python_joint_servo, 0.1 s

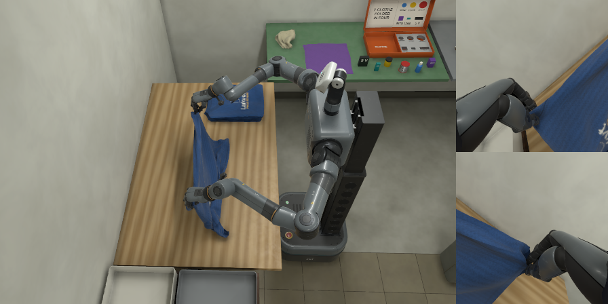R joints 44 62 -43 110 36 -65 56, 672 -212 274, 23 1 -97, 97 3 23, 0, tips 15 39 124, 24 53 125, 6 50 125, -13 48 121. L joints 38 85 -42 114 52 -45 48, 642 321 271, 22 -2 -98, -97 10 -22, 2, tips 15 -35 124, 24 -54 125, 6 -54 126, -13 -47 121. Torso joints 697. Base. Camera 381 1107 1758, 7 -58 -81, -100 -5 -5
right.servo_j([0.776, 1.078, -0.742, 1.924, 0.626, -1.126, 0.971])
right.gripper.move(0.000)
right.move_thumb(0.015, 0.039, 0.124)
right.move_index(0.024, 0.053, 0.125)
right.move_middle(0.006, 0.050, 0.125)
right.move_ring(-0.013, 0.048, 0.121)
left.servo_j([0.658, 1.478, -0.734, 1.985, 0.905, -0.790, 0.835])
left.gripper.move(0.002)
left.move_thumb(0.015, -0.035, 0.124)
left.move_index(0.024, -0.054, 0.125)
left.move_middle(0.006, -0.054, 0.126)
left.move_ring(-0.013, -0.047, 0.121)
torso.move(0.697)
base.move(0.000, 0.000, 0.000)

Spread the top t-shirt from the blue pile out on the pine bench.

right.servo_j([0.774, 1.117, -0.707, 1.983, 0.654, -1.161, 0.975])
right.gripper.move(0.001)
right.move_thumb(0.021, 0.070, 0.110)
right.move_index(0.023, 0.034, 0.117)
right.move_middle(0.006, 0.040, 0.120)
right.move_ring(-0.013, 0.047, 0.121)
left.servo_j([0.656, 1.530, -0.701, 2.035, 0.926, -0.816, 0.864])
left.gripper.move(0.000)
left.move_thumb(0.020, -0.067, 0.110)
left.move_index(0.023, -0.036, 0.117)
left.move_middle(0.006, -0.043, 0.120)
left.move_ring(-0.012, -0.047, 0.121)
